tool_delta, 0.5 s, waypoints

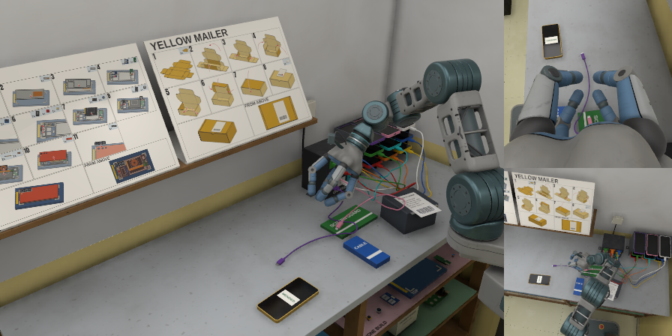R 179 703 1154, -58 72 -38, 4 49 87, 32, tips 0 -26 157, 26 0 157, 0 26 157, -26 0 157. Base. Camera 854, -1 47 88, 100 1 0

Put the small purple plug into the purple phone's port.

R501489630514486479500i500500500m500500500r500500500
